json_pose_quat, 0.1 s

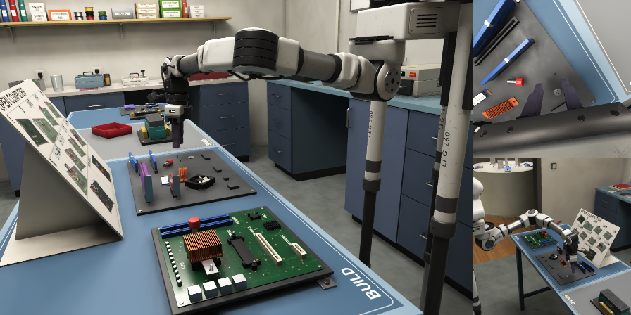R 744 -254 54, 8 -2 -100, -33 -94 0, 35. Base. Camera 805 848 335, -21 -93 -30, -97 23 -5
{"arm": {"position": [0.744, -0.254, 0.054], "rotation": [0.005, 0.985, -0.169, 0.040], "gripper": 0.035}, "base": [0.000, 0.000, 0.000]}

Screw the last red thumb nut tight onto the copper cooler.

{"arm": {"position": [0.749, -0.248, 0.052], "rotation": [0.006, 0.993, -0.056, 0.106]}}
